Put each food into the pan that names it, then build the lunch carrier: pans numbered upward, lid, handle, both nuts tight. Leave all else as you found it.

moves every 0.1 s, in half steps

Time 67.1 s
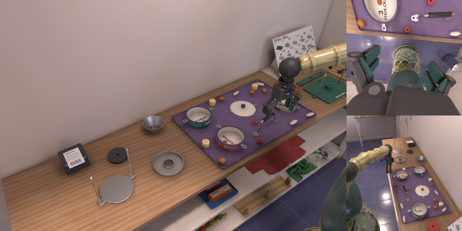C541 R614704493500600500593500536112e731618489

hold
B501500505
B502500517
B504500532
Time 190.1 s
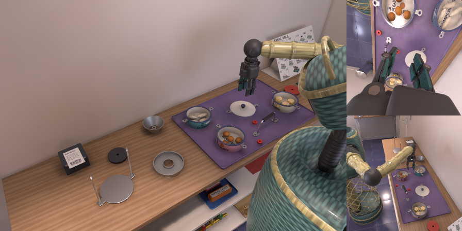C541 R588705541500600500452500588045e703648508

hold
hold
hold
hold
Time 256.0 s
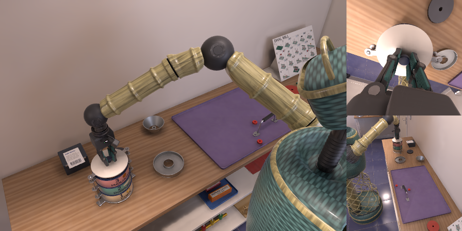C541 R425715438500600500578499563025e533612461

hold
hold
hold
hold
R500506500e500510511
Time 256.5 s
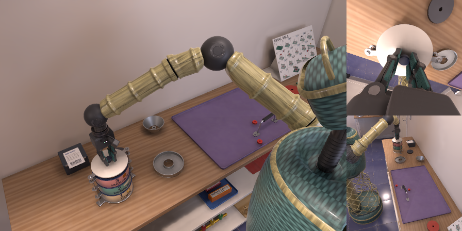C541 R425715438501600500578499563025e533612461

R500516500e499514510
R500520500497500501500e498510506
R502516501
hold
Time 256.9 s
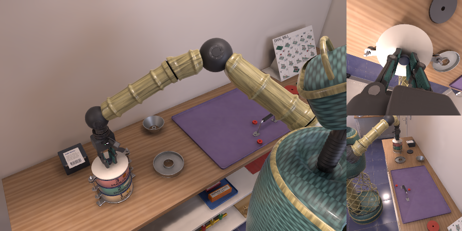C541 R425719438500600499578500563025e533614462

R501500498
hold
hold
hold
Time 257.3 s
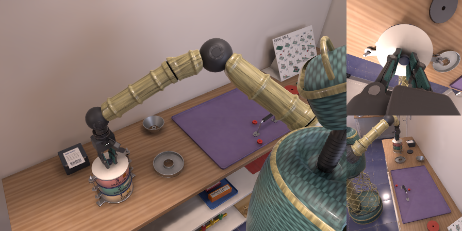C541 R425719438500600499578500563025e533614462

R500500500500500500515
hold
hold
hold
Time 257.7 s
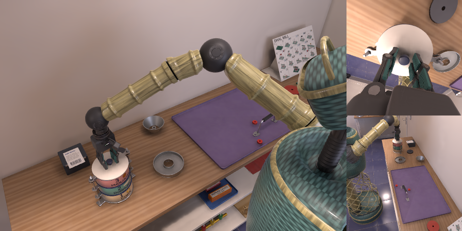C541 R425719438500600499578500563040e532614462

hold
hold
hold
R502482501
R509462503500498500500
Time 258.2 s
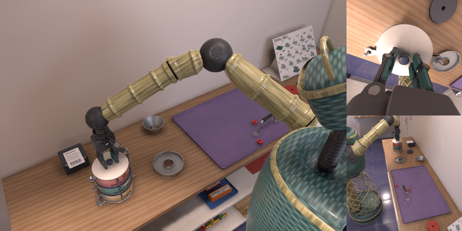C541 R425719438500600499578500563040e533614462

R534450516500492500500
R563452533499486497500e557460543
R589472548497480497500e572466566
R603498556495478496496e580474575
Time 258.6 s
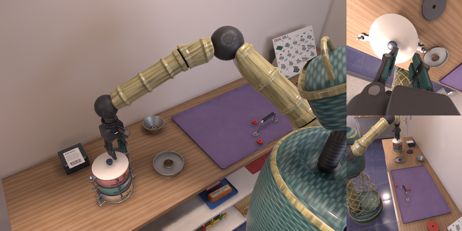C541 R437709444501600499571500570040e544605471

R610512556496476494500e580480573
R610516554498474495500e581486571
R610516554498474495500e582490567
R612516556498476495500e586494564
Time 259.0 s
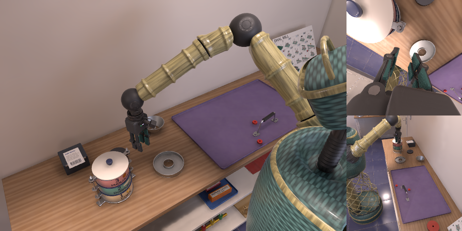C541 R461712456504600497557500582036e562601486

R613518559498476495500e587498560
R612518556498476493500e588502558
R610518556498476493500e589504555
R610518556498474493500e589504548
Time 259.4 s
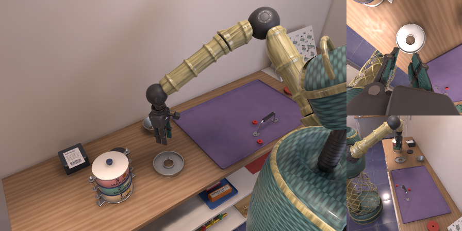C541 R485716468507600497541500591036e582601499

R610518556498474493500e592506545
R612516556498476493500e595508542
R612516556498476493500e597510538
R610516556500474494500e596510534
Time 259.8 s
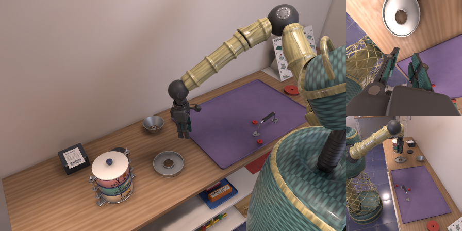C541 R509720481512599497523500597036e603603508

R612518556500474494500e600512529
R612518556500476494500e601514525
R610518556500476494500e603518521
R610516556500476494500e605520516
